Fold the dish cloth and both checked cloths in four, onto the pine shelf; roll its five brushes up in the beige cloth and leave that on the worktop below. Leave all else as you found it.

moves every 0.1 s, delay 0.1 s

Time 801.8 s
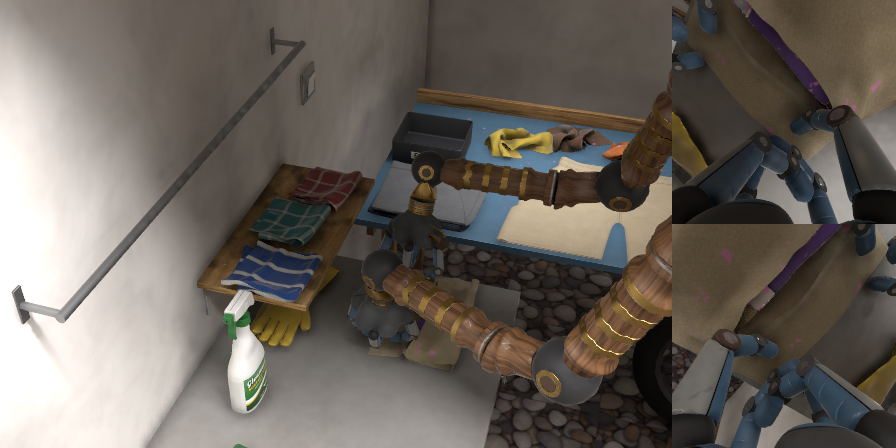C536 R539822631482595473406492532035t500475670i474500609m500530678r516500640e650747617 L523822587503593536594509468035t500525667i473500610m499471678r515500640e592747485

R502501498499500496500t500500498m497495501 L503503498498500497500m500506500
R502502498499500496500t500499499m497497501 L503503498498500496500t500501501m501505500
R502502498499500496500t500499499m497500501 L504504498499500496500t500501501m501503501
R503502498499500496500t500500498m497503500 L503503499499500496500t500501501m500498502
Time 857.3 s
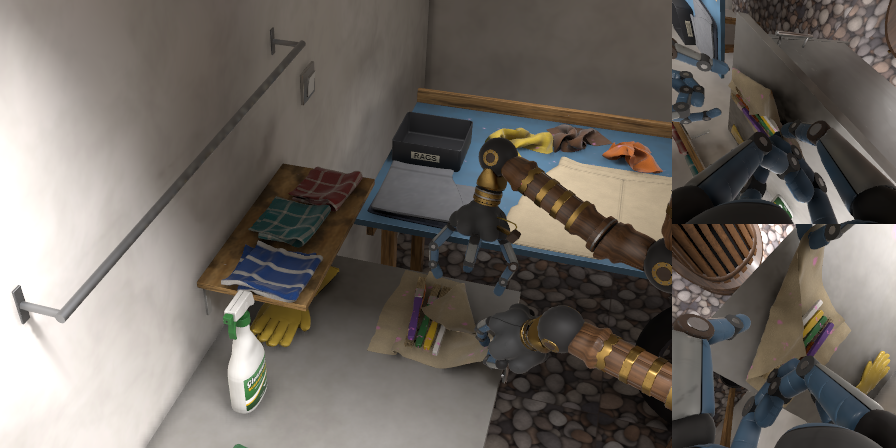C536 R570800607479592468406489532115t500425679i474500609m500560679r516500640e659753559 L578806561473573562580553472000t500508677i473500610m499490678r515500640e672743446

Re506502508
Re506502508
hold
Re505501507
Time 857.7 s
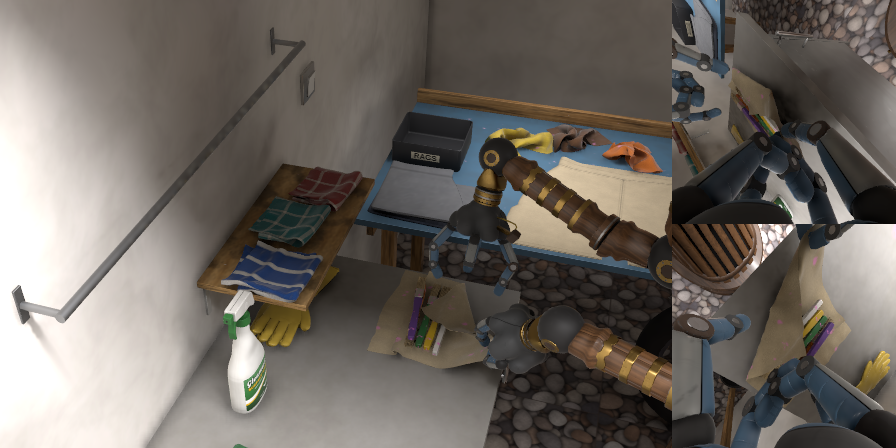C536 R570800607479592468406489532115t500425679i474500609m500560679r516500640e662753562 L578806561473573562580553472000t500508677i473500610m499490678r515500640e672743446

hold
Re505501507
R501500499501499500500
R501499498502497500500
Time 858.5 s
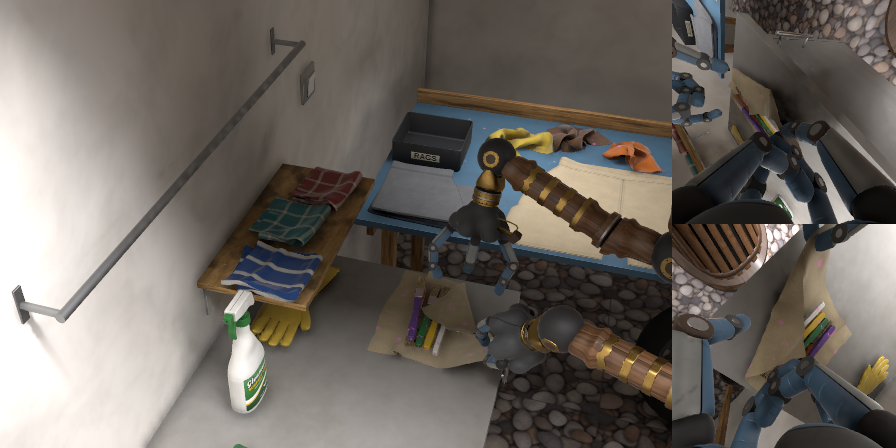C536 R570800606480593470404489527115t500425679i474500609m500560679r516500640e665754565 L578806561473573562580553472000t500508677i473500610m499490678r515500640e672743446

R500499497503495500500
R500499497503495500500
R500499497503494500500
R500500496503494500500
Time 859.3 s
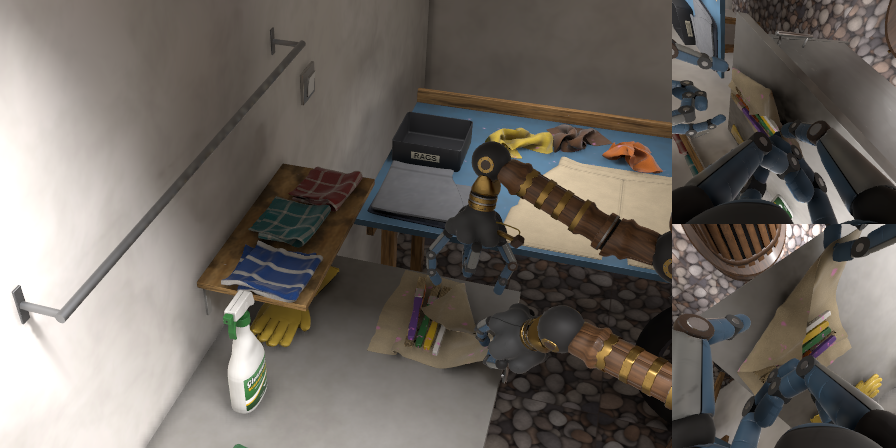C536 R569801604485596476401487509115t500425679i474500609m500560679r516500640e665754566 L578806561473573562580553472000t500508677i473500610m499490678r515500640e672743446

R499500495504493500500
R500500495504493500500
R500500494505493500500
R500500495505492500500
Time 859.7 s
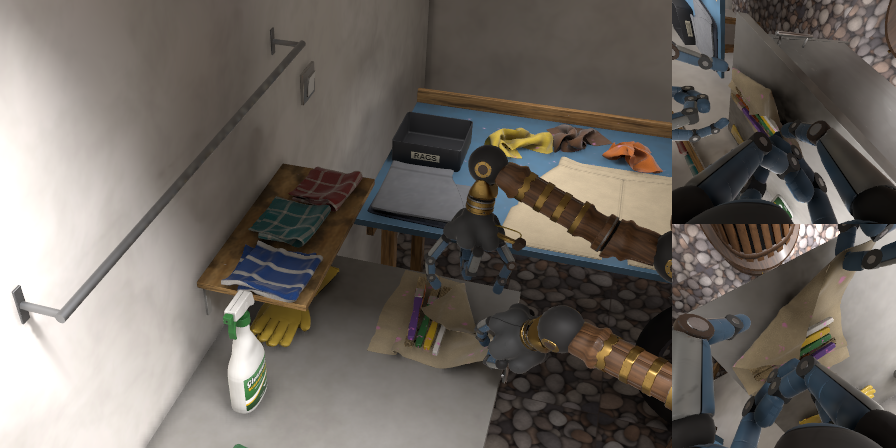C536 R568801603488597481401487497115t500425679i474500609m500560679r516500640e666754566 L578806561473573562580553472000t500508677i473500610m499490678r515500640e672743446

R499500494504492500500
R499501494505492500500
R500501494505492500500
R500501494505492500500
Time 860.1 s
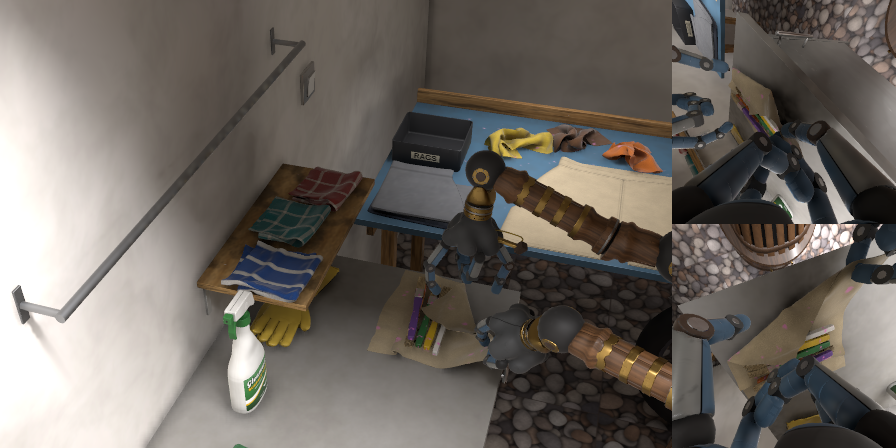C536 R568802601490599486402488484115t500425679i474500609m500560679r516500640e666754565 L578806561473573562580553472000t500508677i473500610m499490678r515500640e672743446

R500501494505492500500
R500501494505492500500
R500501494505492501500
R499501493504492501500
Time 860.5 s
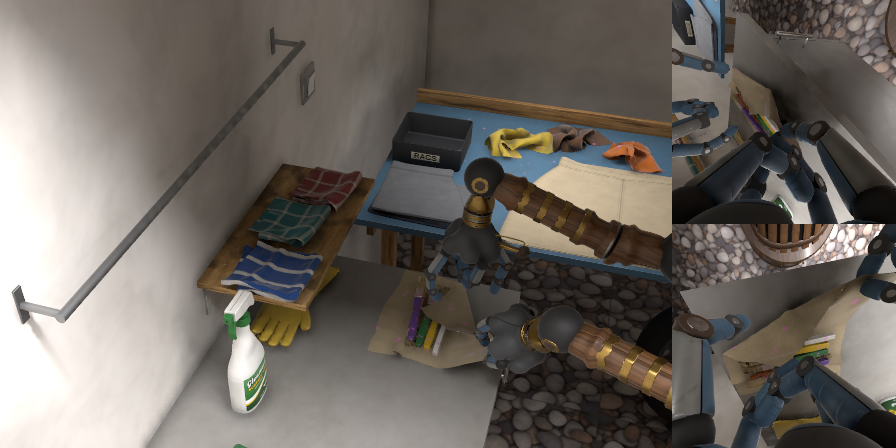C536 R568802598492599493405490471115t500425679i474500609m500560679r516500640e668753565 L578806561473573562580553472000t500508677i473500610m499490678r515500640e672743446

R499501493505492500500
R500501494505492500500
R500502494505492500500
R500502494505492500500
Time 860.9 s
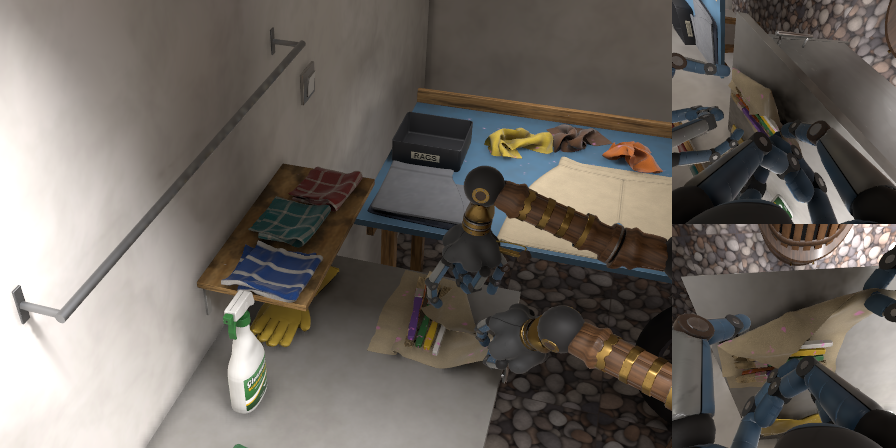C536 R567803596492600499409492459115t500425679i474500609m500560679r516500640e669753564 L577806561473573562580553472000t500508677i473500610m499490678r515500640e672743446

R500502493504492500500
R501503493504493500500
R502505491505493500500
R504506490505492500500
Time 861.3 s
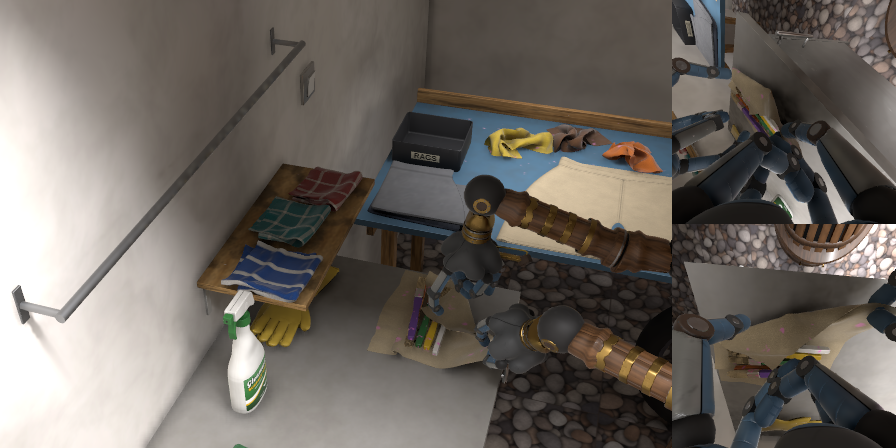C536 R566805593492600504415496447115t500425679i474500609m500560679r516500640e671753563 L577806561473573562580553472000t500508677i473500610m499490678r515500640e672743446

R506509490504493500500
R506511490504493501500
R506511492504493500500
R506512493504494500500e511498499
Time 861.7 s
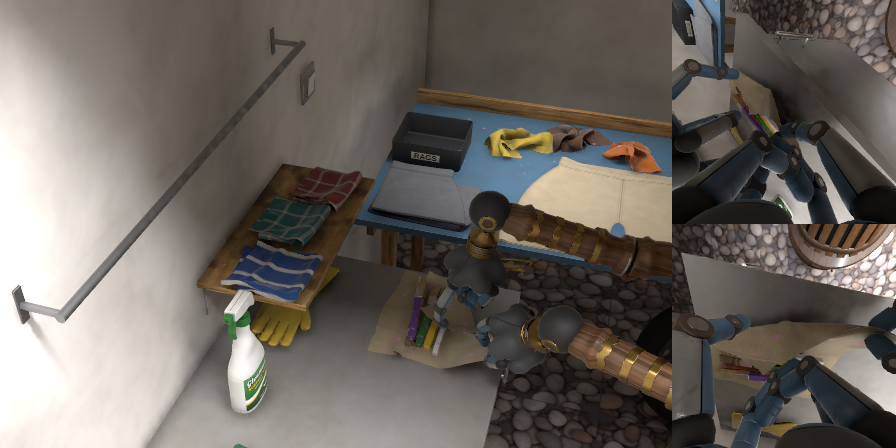C536 R568809589491599510422499438115t500425679i474500609m500560679r516500640e675752560 L578806561473573562580553472000t500508677i473500610m499490678r515500640e672743446

R506513496503496501500e512499503
R507515497502497500500e510499502
R507516500501498500500e508499503
R507514504e508500505
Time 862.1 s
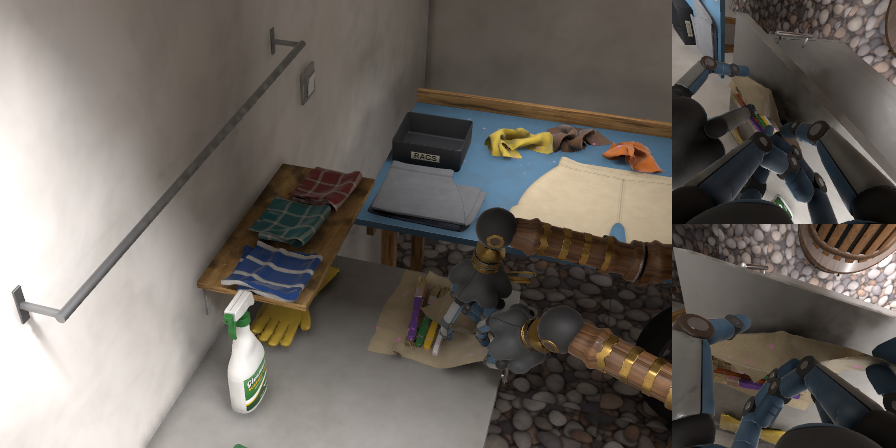C536 R570814588490599514426502433115t500425679i474500609m500560679r516500640e680752560 L577806561473573562580553472000t500508677i473500610m499490678r515500640e672743446

R507509506
R507505507
R507502509
R508501511
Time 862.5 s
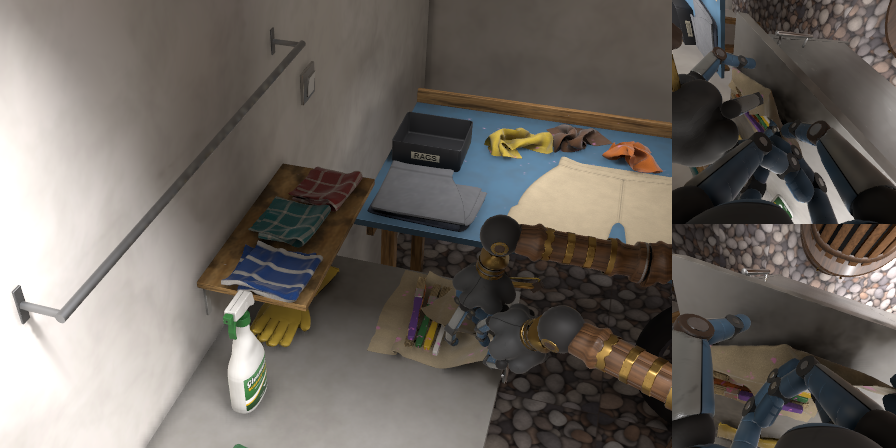C536 R573820590490599514427502432115t500425679i474500609m500560679r517500640e682752561 L577806561473573562580553472000t500508677i473500610m499490678r515500640e672743446

R508500512
R507500511
R504500506
hold
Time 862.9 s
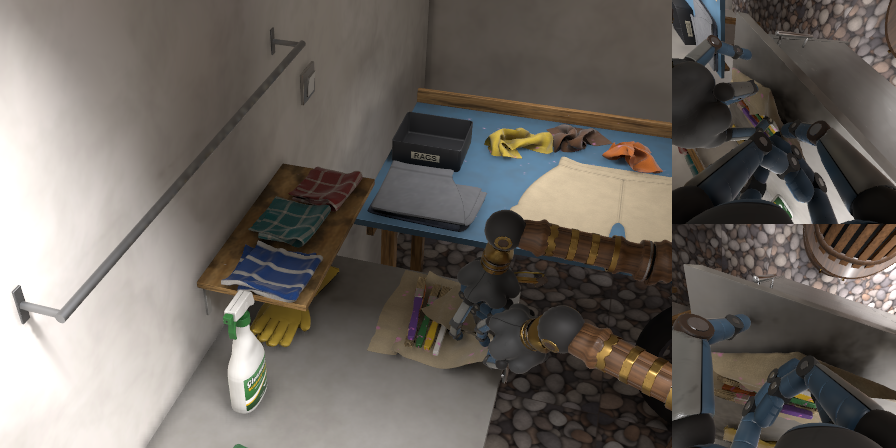C536 R576820595490599514427502432115t500425679i474500609m500560679r516500640e684751560 L578806561473573562580553472000t500508677i473500610m499490678r515500640e672743446

R501499500
hold
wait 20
R502500502500501500500 L501500499
R504500504e504499504 L502501499
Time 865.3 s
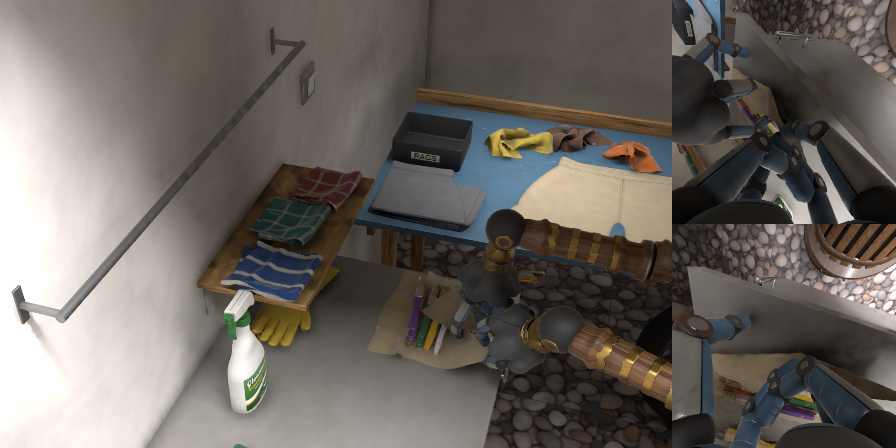C536 R576820595490598514427502432115t500425679i474500609m500560679r517500640e684751560 L578806561473573562580553472000t500508677i473500610m499490678r515500640e672743446

R506500504500501500500e506499505
R507500504500501500500e506500503 L502501500500500501500
R507500505500501500500e505500501 L502501499
R507500505500501501500 L503501499500499501500
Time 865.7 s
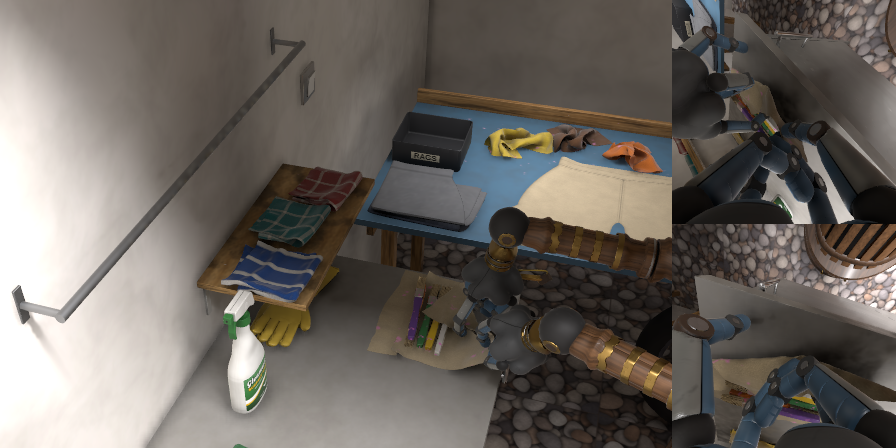C536 R579820598490599514426502433115t500425679i474500609m500560679r516500640e686751562 L578807561472573562580554472000t500508677i473500610m499490678r515500640e672743446

R508501506500502501500 L503502499
R509501507500502500500 L503502499500500501500
R509500507500502500500 L502502499
R509500507500502500500 L503502499500500501500
